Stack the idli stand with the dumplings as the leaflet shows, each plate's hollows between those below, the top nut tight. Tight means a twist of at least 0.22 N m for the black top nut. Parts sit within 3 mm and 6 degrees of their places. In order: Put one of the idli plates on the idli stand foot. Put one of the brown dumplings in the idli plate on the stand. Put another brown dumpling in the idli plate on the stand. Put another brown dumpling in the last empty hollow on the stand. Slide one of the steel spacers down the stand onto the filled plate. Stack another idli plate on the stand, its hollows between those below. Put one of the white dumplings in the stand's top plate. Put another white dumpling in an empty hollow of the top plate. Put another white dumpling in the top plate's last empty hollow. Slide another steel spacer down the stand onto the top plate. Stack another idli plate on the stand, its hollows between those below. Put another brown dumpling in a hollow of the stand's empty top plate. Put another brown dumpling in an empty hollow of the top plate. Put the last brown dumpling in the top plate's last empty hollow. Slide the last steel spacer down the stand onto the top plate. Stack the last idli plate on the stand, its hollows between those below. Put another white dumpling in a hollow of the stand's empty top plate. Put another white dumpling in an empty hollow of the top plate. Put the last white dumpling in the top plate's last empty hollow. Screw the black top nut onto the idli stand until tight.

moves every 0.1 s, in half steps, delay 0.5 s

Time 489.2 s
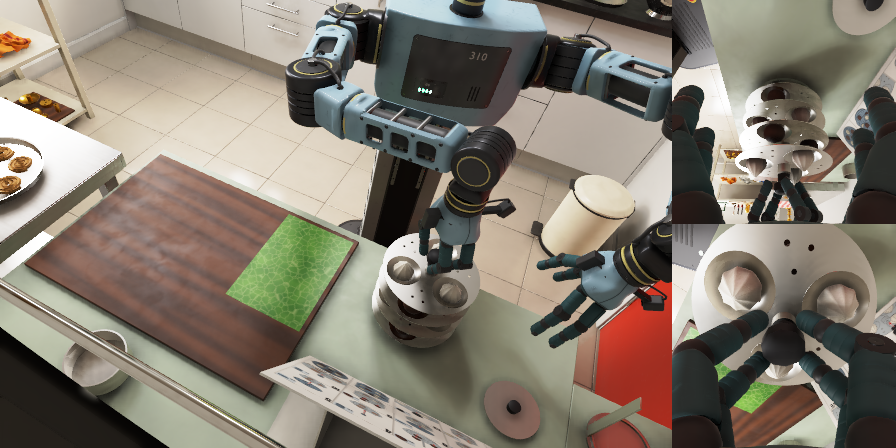C549 R557644358500600500540500409018t519482631i519517631m481519631r481482631e501601409 L602647341465593514463500407112t519566631i519434631m481434631r481566631e659590400

R499498503499636498500t500507497i500490496m500490496r500511496
R499498503499642498500t500507497i500489495m500489495r500512495
R499498503500644500500t500508497i500488495m500488495r500513494
R499498503500644500500r500513494
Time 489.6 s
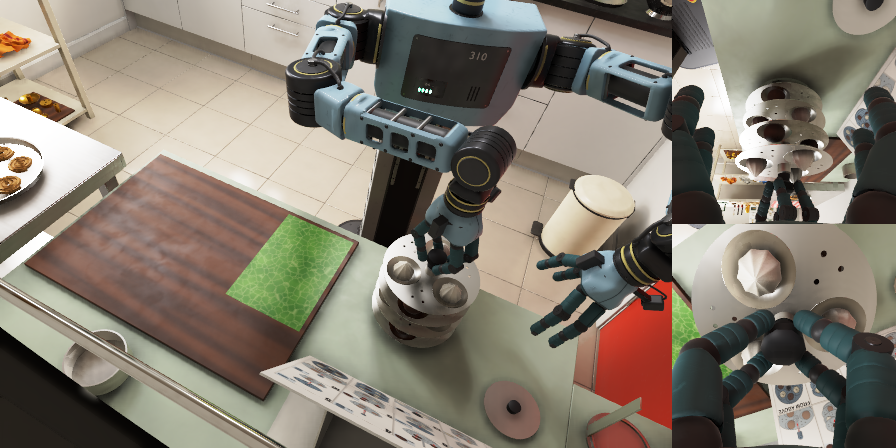C549 R557644358500600500557500418013t519485631i519515631m481516631r481484631e501601409 L602647341465593514463500407112t519566631i519434631m481434631r481566631e659590400

R501496504500644500500
R501496504500644500500t499506498
R501496502500644500500
R501498502500644500500t499505498i500489495m500489496r500512495
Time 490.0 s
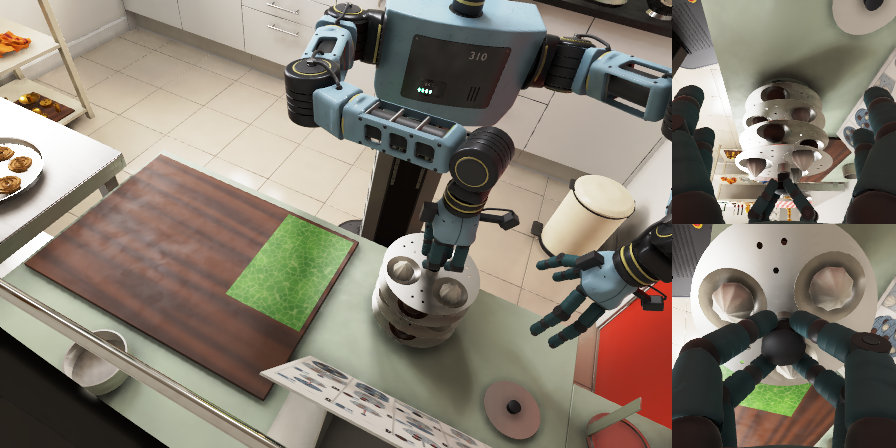C549 R557644358500600500479500402007t519488630i519512630m481513629r481487630e500601409 L602647341465593514463500407112t519566631i519434631m481434631r481566631e658590400

R502498503500644500500
R502498503500644500500i500490496m500490496r500511496
R501496502500644500500t500504498r500510496
R499496503500644500500i500491496m500491496
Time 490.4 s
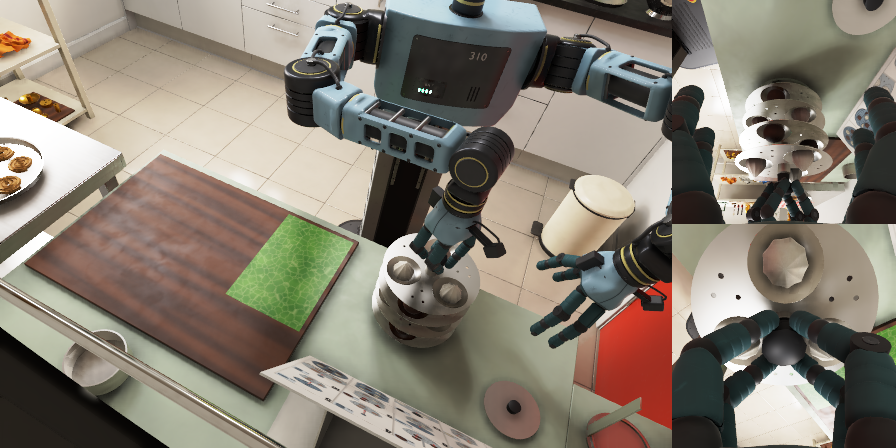C549 R557644358500600500411500455007t519489630i519512630m481513629r481487630e500601409 L602647341465593514463500407112t519566631i519434631m481434631r481566631e659590401

R502498503500644500500r500509496
R502498503500644500500
R502498503500644500500t499505498i500488495m500489496r500511495
R501496502500644500500t499506498r500512495
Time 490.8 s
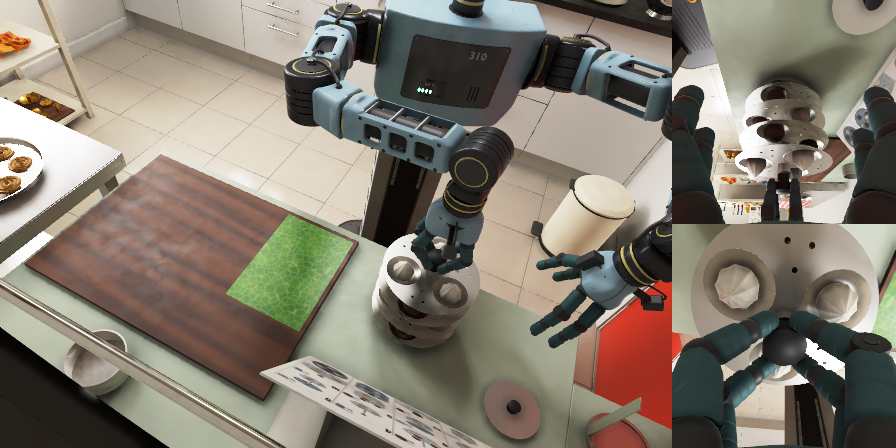C549 R557644358500600500409500541007t519489630i519512630m481514630r481488630e500601409 L602647341465593514463500407112t519566631i519434631m481434631r481566631e659590400

R501496502500644500500
R501498502500644500500
R501498502500644500500
R501498502502644499500
